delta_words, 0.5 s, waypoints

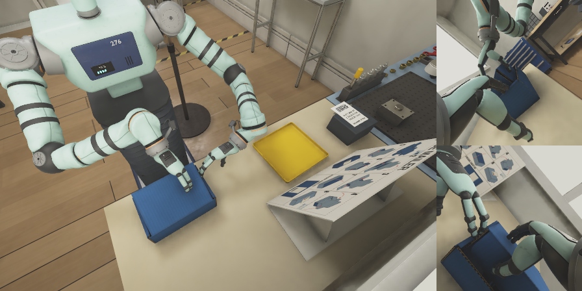R -130 576 288, 11 99 -13, 62 -17 -76, 57, tips 12 5 105, 18 74 105, 3 75 105. L -44 621 351, -35 90 -28, 72 44 54, 81, tips 13 10 103, 18 -88 104, 3 -90 105. Base. Camera 1463, -3 81 58, 100 4 0

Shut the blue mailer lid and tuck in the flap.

R left 5 down 8 away 8 tipaway 5 tipleft 4 close 13t499506500i500499500m500498501 L right 1 down 11 away 1 tipaway 2 tipright 1 close 8t500500501i501500499m501515502
